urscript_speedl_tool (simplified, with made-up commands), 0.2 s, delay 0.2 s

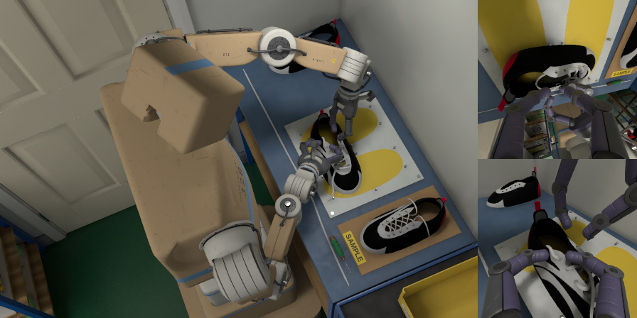R 66 1580 759, 37 49 79, 92 -7 -39, 24, tips 0 -21 130, 0 20 131. L 99 1541 773, -19 92 -33, 38 -24 -89, 21, tips 0 19 146, 0 -18 146. Base. Camera 1660, -11 90 41, 99 12 0

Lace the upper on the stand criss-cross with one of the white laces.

right: speedl(in_tool([0.007, 0.002, -0.046, -0.01, 0.01, -0.06]), a=5)
right: rq_move(214)
right: set_thumb([0.000, 0.015, -0.002])
right: set_index([0.000, -0.013, -0.005])
left: speedl(in_tool([0.000, 0.000, 0.000, 0.00, 0.00, 0.00]), a=5)
left: rq_move(213)
left: set_thumb([0.000, 0.000, 0.000])
left: set_index([0.000, 0.000, 0.000])
set_base([0.000, 0.000, 0.00])
